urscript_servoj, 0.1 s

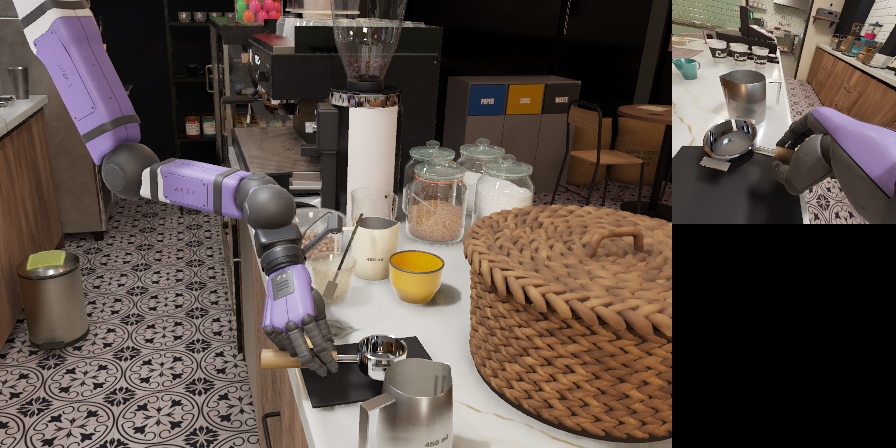R joints -55 18 77 49 -47 35, 463 397 49, 20 43 -88, 93 -37 3, 18, tips 16 33 121, 23 66 122, 6 66 122, -8 29 64, -17 31 56. Torso joints 605. Base. Camera 1141 238 508, -91 22 -35, 23 97 2
servoj([-0.9568, 0.3223, 1.3433, 0.8567, -0.8151, 0.6094])
rq_move(207)
set_thumb([0.016, 0.033, 0.121])
set_index([0.023, 0.066, 0.122])
set_middle([0.006, 0.066, 0.122])
set_ring([-0.008, 0.029, 0.064])
set_little([-0.017, 0.031, 0.056])
set_torso([0.605])
set_base([0.000, 0.000, 0.0000])

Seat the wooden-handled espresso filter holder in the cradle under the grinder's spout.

servoj([-0.9326, 0.2958, 1.4333, 0.8435, -0.8578, 0.5643])
rq_move(247)
set_thumb([0.019, 0.060, 0.108])
set_index([0.021, 0.052, 0.118])
set_middle([0.005, 0.050, 0.115])
set_little([-0.017, 0.031, 0.057])
